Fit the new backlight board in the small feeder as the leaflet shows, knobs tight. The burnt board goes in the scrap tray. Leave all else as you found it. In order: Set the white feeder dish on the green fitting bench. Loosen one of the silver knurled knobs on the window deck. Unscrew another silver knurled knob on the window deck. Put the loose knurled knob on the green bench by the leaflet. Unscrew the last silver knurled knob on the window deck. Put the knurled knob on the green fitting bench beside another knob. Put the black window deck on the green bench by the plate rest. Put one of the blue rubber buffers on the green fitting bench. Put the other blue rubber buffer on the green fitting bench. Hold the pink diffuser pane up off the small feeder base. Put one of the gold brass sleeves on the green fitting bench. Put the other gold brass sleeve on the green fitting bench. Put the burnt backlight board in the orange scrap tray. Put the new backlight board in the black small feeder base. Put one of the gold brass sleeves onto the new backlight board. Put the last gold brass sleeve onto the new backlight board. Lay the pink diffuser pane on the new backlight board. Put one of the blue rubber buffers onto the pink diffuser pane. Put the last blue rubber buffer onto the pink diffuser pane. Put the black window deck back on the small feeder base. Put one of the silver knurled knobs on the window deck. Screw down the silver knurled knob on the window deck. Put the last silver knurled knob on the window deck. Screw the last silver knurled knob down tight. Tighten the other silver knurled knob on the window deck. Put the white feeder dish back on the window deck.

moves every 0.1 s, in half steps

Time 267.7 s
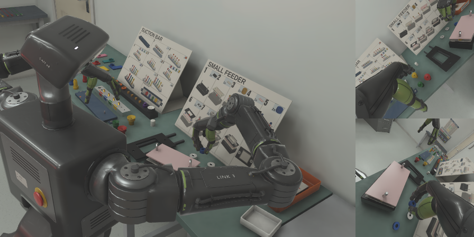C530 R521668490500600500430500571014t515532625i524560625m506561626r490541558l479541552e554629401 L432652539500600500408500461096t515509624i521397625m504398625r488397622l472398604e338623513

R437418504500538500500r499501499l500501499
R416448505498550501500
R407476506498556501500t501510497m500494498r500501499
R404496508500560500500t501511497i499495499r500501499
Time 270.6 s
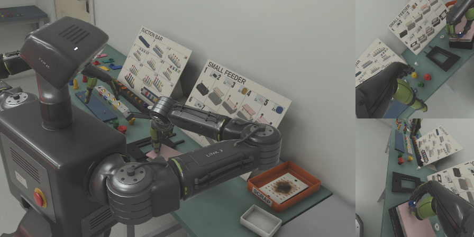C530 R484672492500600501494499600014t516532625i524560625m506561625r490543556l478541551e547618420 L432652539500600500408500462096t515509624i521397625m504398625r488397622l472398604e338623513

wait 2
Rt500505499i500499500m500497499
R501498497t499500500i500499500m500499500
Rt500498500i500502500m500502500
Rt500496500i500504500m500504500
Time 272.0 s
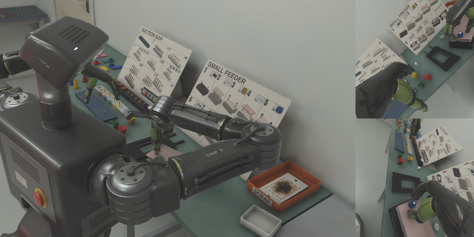C530 R484671492500600500494500600035t515522625i524571625m506571626r490540565l478539557e547618420 L432652539500600500408500462096t515509624i521397625m504398625r488397622l472398604e338623513

R501462497e496472500
R502446496l501500502e497462495
R522444494500490500500
R554456485500476500500
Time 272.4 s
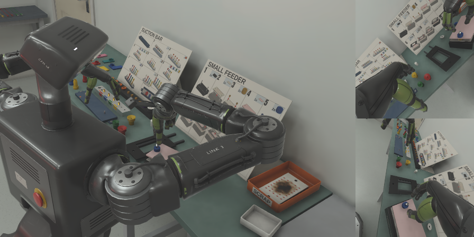C530 R487661492500600500489500599034t515523625i524571625m506571626r490540566l479539559e547612418 L431653539500600500408500462096t515509624i521397625m504398625r488397622l472398604e338623513

R582472480500464500500
R596486476500456500500
R600496476500454500500
R601498477500452500500
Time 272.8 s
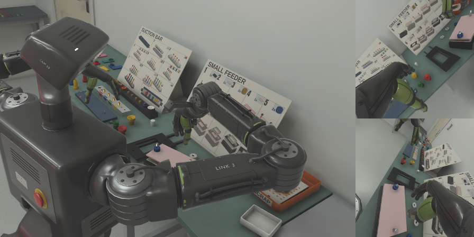C530 R508658487500600500459500591034t515523625i524571625m506571626r490540566l479539559e553616401 L432652539500600500408500462096t515509624i521397625m504398625r488397622l472398604e338623513

R601500477500452500500
R600504476502452499500
R591524477502458499500e504526479
R573554481502466499500
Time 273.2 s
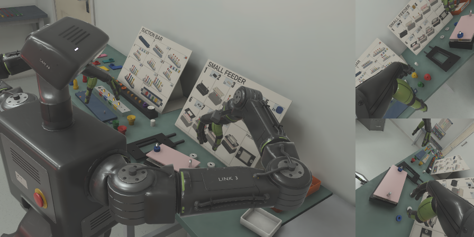C530 R528662483499600500432499574034t515523625i524571625m506571626r490540566l479539559e555623393 L432652539500600500408500461096t515509624i521397625m504398625r488397622l472398604e338623513

R549576488500476500500
R526582493499486498500
R512570497
R505550497
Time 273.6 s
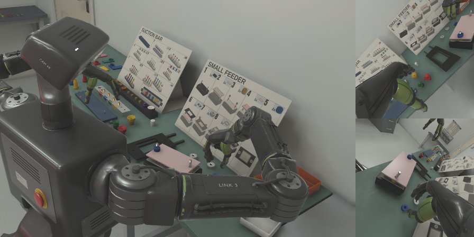C530 R533677481499600500426500567034t515523625i524571625m506571626r490540566l479539559e555631393 L432652539500600500408500461096t515509624i521397625m504398625r488397622l472398604e338623513

R501530497
hold
hold
hold
R502508496500498500500
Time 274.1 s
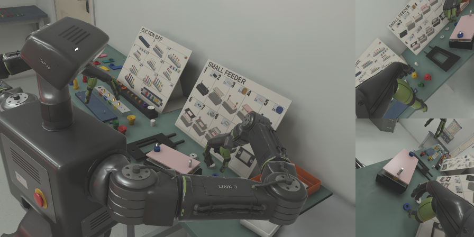C530 R533681481500600500426500567034t515523625i524571625m506571626r490540566l479539559e555633393 L432652539500600500408500462096t515509624i521397625m504398625r488397622l472398604e338623513

R503520493e500506496
R501532494501498502500e499510498
R501534497e499510498
R501532497e498512501
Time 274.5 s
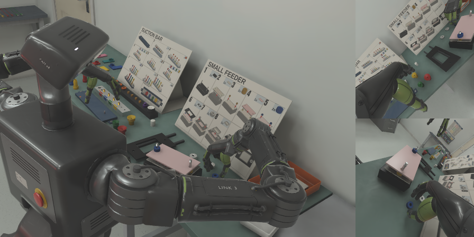C530 R534687481499600500425499566034t515523625i524571625m506571626r490540566l479539559e555635393 L432652539500600500408500462096t515509624i521397625m504398625r488397622l472398604e338623513

R501524497
hold
R499502498
hold
hold
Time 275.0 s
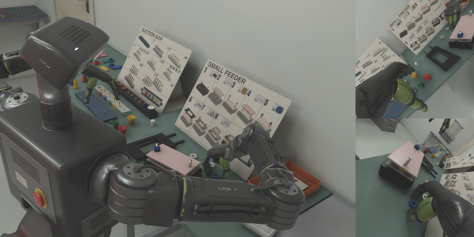C530 R534691481499600500425499566034t515523625i524571625m506571626r490540566l479539559e554637393 L432652539500600500408500462096t515509624i521397625m504398625r488397622l472398604e338623513

Rt500506500i500496501m500495500
hold
Rt500506500i500495500m500494500
Rt500506500i500493500m500494500
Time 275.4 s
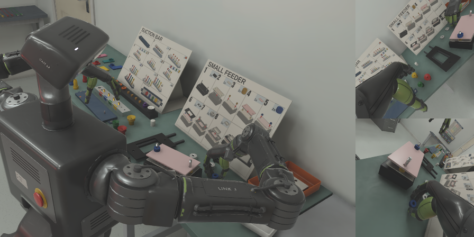C530 R534691481499600500425499566022t515529625i524566626m506565626r490540566l479539559e554637393 L432652539500600500408500462096t515509624i521397625m504398625r488397622l472398604e338623513

Ri500493500m500494500
Rt500505500i499493500m500494500
Rt499501499i499493499m500499499
R501498497
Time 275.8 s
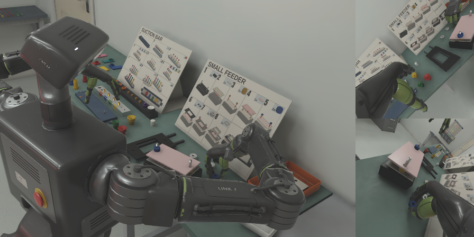C530 R534691481499600500425499566015t515531625i524559626m506562626r490540566l479539559e554637393 L432652539500600500408500461096t515509624i521397625m504398625r488397622l472398604e338623513

Rt500508498i500497499m500496498
Rt502513497i500497499m500494499r500500497l500500498
Rt502511498i499498499m500495499
Rt501511497i499496498m500494498r500500497l501500497
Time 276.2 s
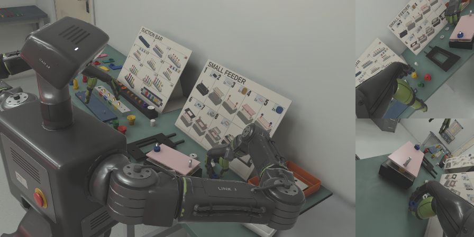C530 R534691481499600500425499566013t516532625i524559626m506562626r490540564l479539558e554637393 L432652539500600500408500462096t515509624i521397625m504398625r488397622l472398604e338623513

R499494498t501510497i499495498r500500497
R499482498r500500497l501501498
R499464498r500500497l500500498
R498440497500502500500
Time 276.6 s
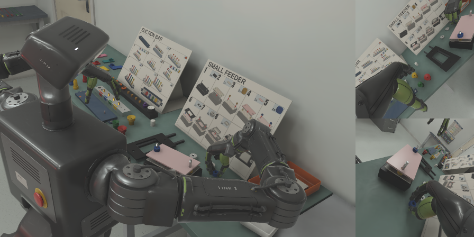C530 R534686481499600500425499566013t516533625i524559625m506562626r490540560l479539555e554635393 L432652539500600500408500462096t515509624i521397625m504398625r488397622l472398604e338623513

R497418495500504500500r500500497l500500498
R490402492500510500500
R481396488500522500500e505450478
R462410481499544498500r499501499l500501499e504444465
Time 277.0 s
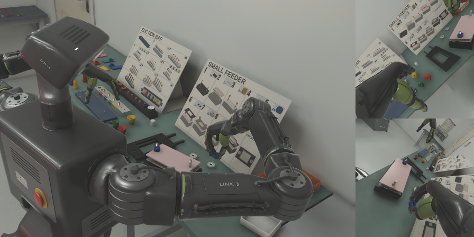C530 R531665479500600500435500576013t516533624i524559625m506562626r491540558l479540553e555627390 L432652539500600500408500462096t515509624i521397625m504398625r488397622l472398604e338623513

R447430472499564498500t500510497
R441462469500572500500t501512497i498494498m500493497r500501499l500501499
R442492470499572503500t501513496r500501499l500501499
R450512477499560503500
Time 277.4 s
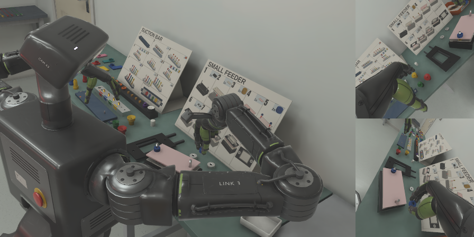C530 R518659473500600500480500598013t516533625i524559625m506561626r490541557l478541552e556618381 L432652539500600500408500461096t515509624i521397625m504398625r488397622l472398604e338623513

R466522483501542502500r500501499l500501499
R482520490501524502500r500501499
hold
Rt501511497r499501499
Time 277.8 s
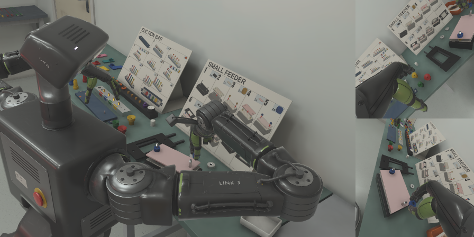C530 R515663472500600500495500600012t516533624i524559625m506561626r490542556l478542551e556618381 L432652539500600500408500461096t515509624i521397625m504398625r488397622l472398604e338623513

Rt500509498i500495499m500494498
Rr500501500
Rm500495498
R499500498
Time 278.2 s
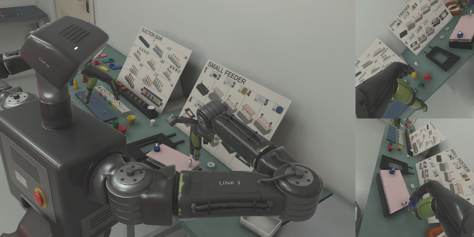C530 R515663472500600500494500600013t515532625i525558626m506561626r490543556l478542551e556618381 L432652539500600500408500462096t515509624i521397625m504398625r488397622l472398604e338623513

R500502500
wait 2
R501498497
hold
R498498497
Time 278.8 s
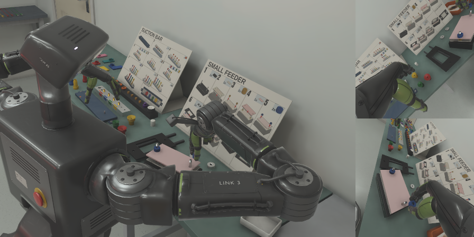C530 R515663472500600500494500600013t515532625i525558626m506561626r490543556l478542551e556619382 L432652539500600500408500462096t515509624i521397625m504398625r488397622l472398604e338623513

R489498497
R481500495
R481502495
R486506497t502510497
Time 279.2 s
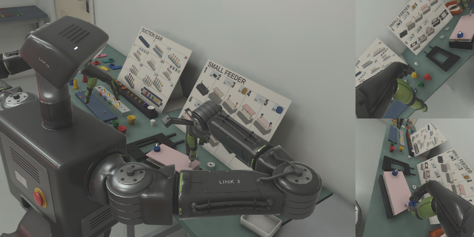C530 R512663472500600500494500600013t515532625i525558626m506561626r490543556l478542551e556618383 L432652539500600500408500461096t515509624i521397625m504398625r488397622l472398604e338623513

R493508497
R499508498
R501508497e498498501
R501508497e498498501
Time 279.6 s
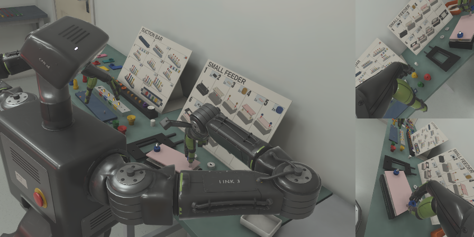C530 R511665472500600501494499600013t516532625i525559626m506561626r490543556l478542551e556619383 L432652539500600500408500462096t515509624i521397625m504398625r488397622l472398604e338623513

R501506497
Rt500511497i498495498m500494498
Rt500509497m500495498
hold
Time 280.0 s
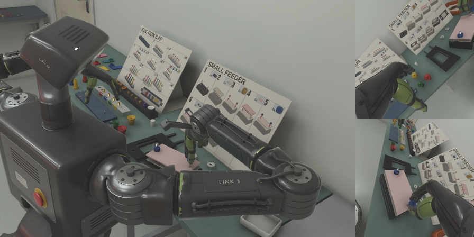C530 R511666472500600500494500600013t516533625i524559626m507561626r490543556l478542551e556619383 L432652539500600500408500461096t515509624i521397625m504398625r488397622l472398604e338623513

R501502497
R501510497
R501520497
R501524497
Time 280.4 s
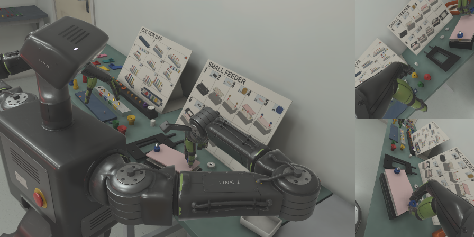C530 R511668472500600501494499600013t516532624i524558625m506561625r490543556l478542551e556620383 L432652539500600500408500462096t515509624i521397625m504398625r488397622l472398604e338623513

R500526496t501511498
R501520497t501512497m499494498
Rt501513496i499494498m499493497
Rt501511497m500494498
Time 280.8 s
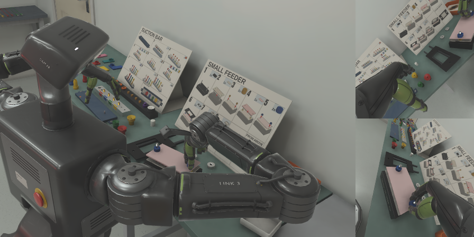C530 R511672472500600500494500600013t516533625i524559626m506562625r490543556l478542551e556622383 L432652539500600500408500462096t515509624i521397625m504398625r488397622l472398604e338623513

Rt501509497i499495498
Rt500507498i499496499m500496499
Rt500502500i500499500m500498500
Rt500499500i500501500m499501500
